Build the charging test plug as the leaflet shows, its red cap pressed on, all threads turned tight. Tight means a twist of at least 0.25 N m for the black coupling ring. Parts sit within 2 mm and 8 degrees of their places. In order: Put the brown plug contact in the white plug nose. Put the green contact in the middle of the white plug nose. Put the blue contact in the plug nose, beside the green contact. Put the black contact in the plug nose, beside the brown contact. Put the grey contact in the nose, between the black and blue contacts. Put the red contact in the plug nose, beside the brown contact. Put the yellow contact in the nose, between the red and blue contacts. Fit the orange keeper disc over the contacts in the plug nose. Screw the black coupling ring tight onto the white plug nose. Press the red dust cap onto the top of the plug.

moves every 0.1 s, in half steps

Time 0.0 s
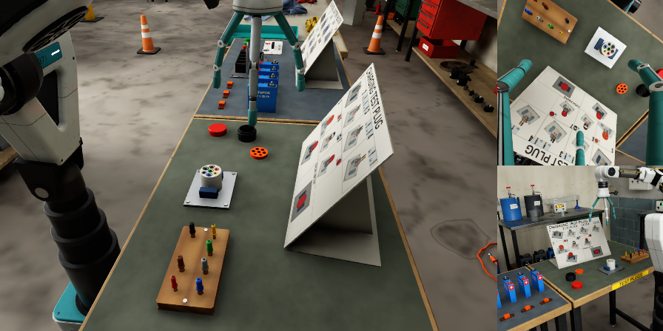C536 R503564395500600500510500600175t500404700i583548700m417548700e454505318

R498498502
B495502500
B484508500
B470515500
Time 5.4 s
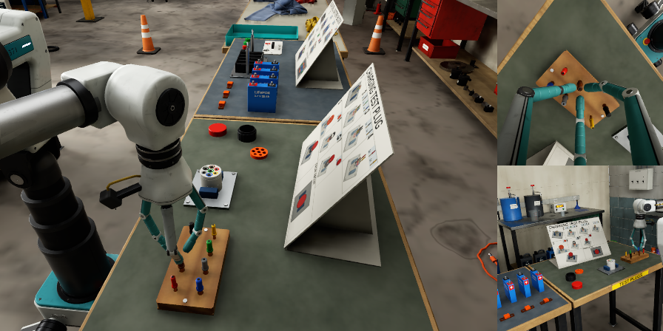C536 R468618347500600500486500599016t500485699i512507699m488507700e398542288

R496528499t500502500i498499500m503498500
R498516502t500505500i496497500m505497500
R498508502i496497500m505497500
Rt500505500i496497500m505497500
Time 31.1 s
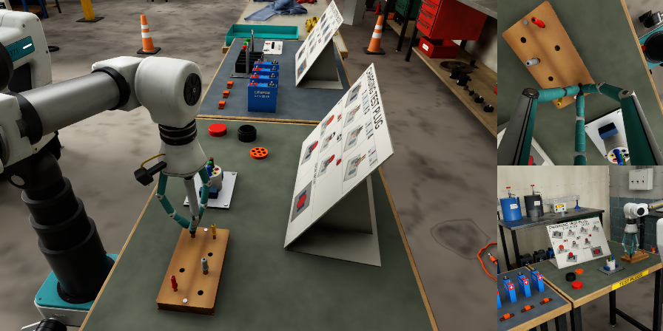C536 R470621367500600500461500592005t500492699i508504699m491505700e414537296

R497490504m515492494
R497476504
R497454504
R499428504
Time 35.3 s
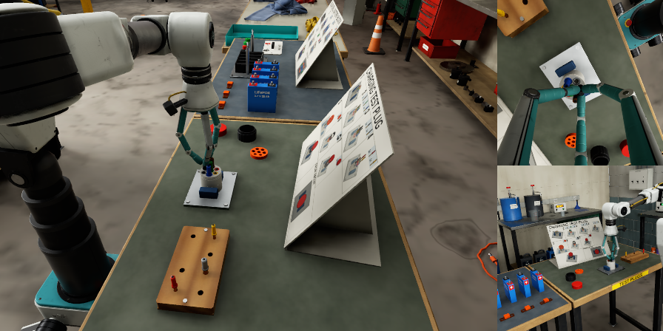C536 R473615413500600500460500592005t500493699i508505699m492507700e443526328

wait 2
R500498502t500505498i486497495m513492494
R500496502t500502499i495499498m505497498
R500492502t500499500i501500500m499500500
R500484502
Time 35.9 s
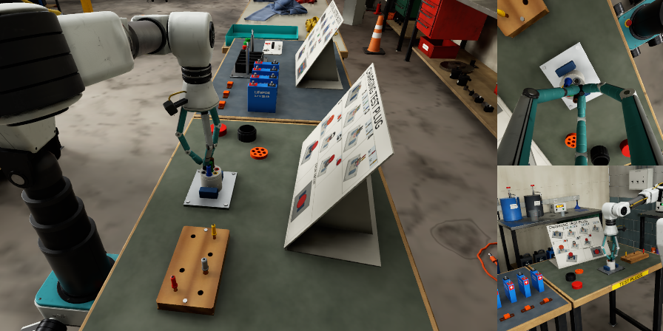C536 R473614413500600500460500592008t500492699i510505700m491508700e443526328

R498474498t500499500i500501500m499500500
R500466490t500498500i501501500m498500500
R500472465t500496500i503502500m497501500e475488469
R503480438e463496448
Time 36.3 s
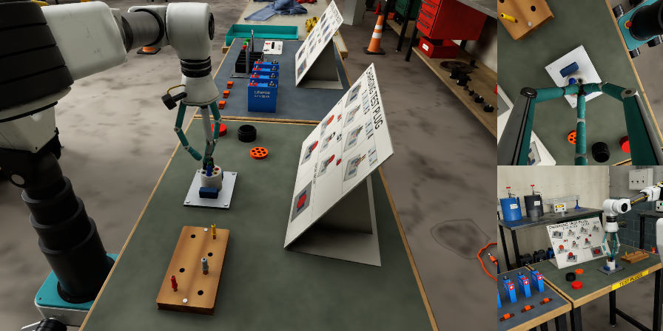C536 R473610410500600500460500592014t500489699i512507700m488509700e441524327

R504492409t500497500i501501500m499500500e450506430
R508500390m500499500e438516416
R508504379t500498501e432520414
R508506376m500499500
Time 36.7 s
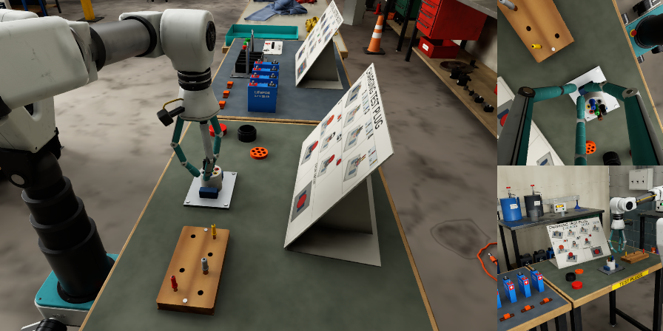C536 R475610392500600500460500592016t500486700i513507700m488508700e432526314

R509506374t500499500
R509508374
R509506374
R509506374e426528440
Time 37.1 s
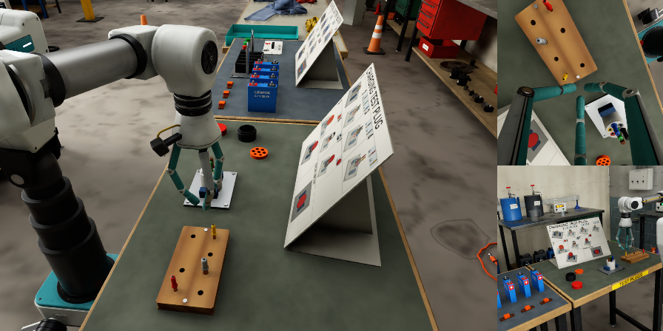C536 R477612371500600500460499592016t500486699i513507700m488508700e420531302

R509506376e430524449
R510506380e431522453
R509508394
R506510412
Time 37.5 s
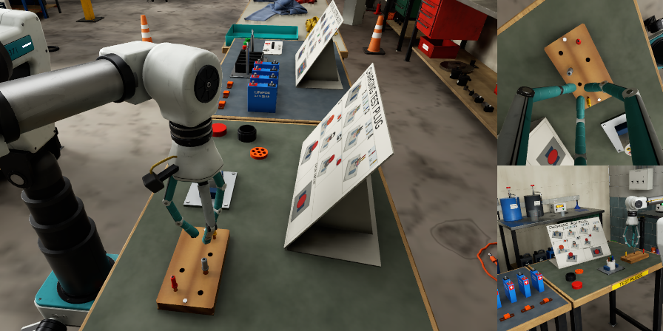C536 R478613352500600501460499592016t500485699i513507700m488508700e409534294

R503516440
R500518465
R498514487
R498508498
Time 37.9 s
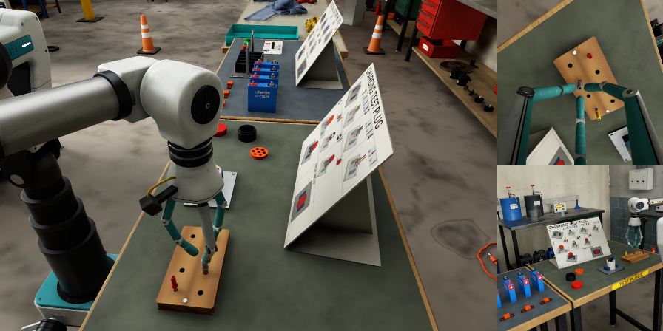C536 R479616345500600500460500592016t500485699i513507700m488508700e405537292

hold
hold
hold
R500510502500502500500
R500520502
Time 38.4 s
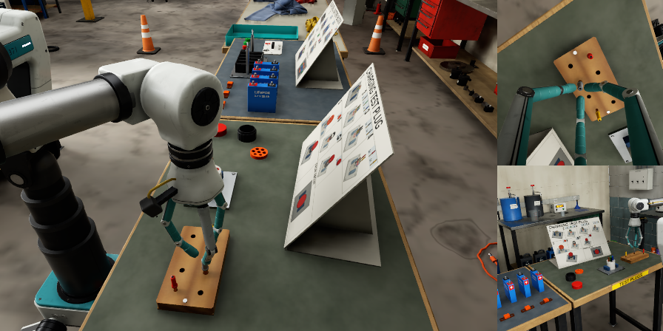C536 R479617345500600500460500592016t500485699i513507700m488508700e405537291

R498526502
R497520504t500502500i497498500m503498500
R497514504t500504500i495497500m505496500
Rt500504500m505496500
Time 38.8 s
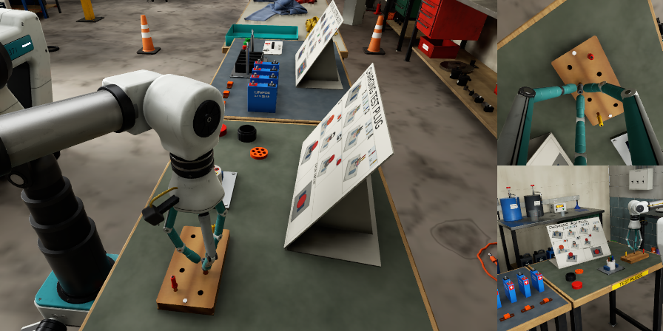C536 R479621345500600500461500592010t500488699i510506700m490506700e405539291

Rt500504501i495497500m505497500
Rt500502499i497498498m504498498
Rt500506497i492495496m508495496
Rt500510496i487492494m513492494
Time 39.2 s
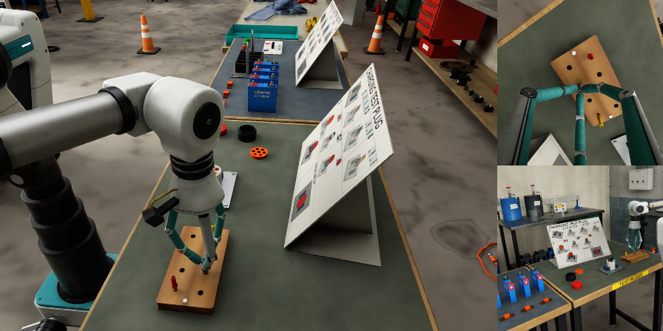C536 R479621345500600500461500592007t500489699i508505699m493504700e405539291

Rt500511496i486492494m514492494
hold
R500490502m513493494
R500478502i487491494
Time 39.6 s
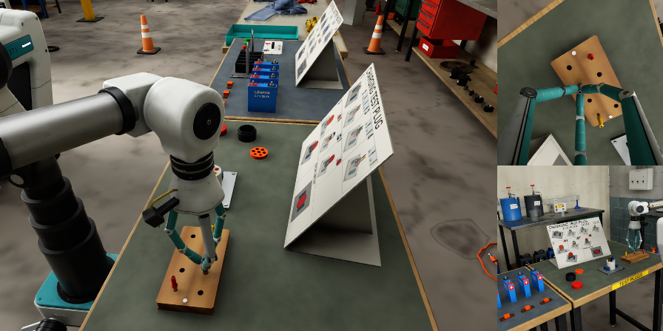C536 R479621345500600500461500592005t500490699i508505699m493504699e405539291

R500456502m512492494
R497432504e492476501
R497412516e497464506
R494396535e504456511
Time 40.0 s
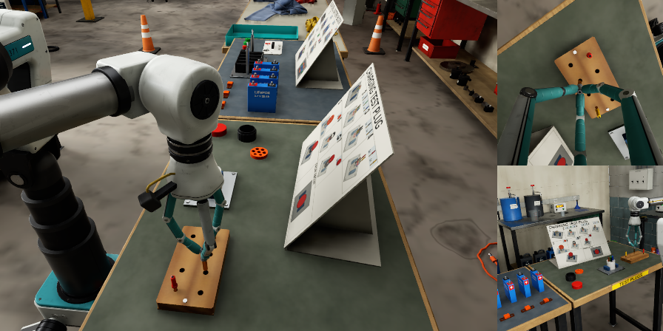C536 R479612346500600500461500592005t500490699i508505699m493504699e405535292

R492400568e522452522
R488422599e539456532
R486450623e555460543
R483474635e562462550
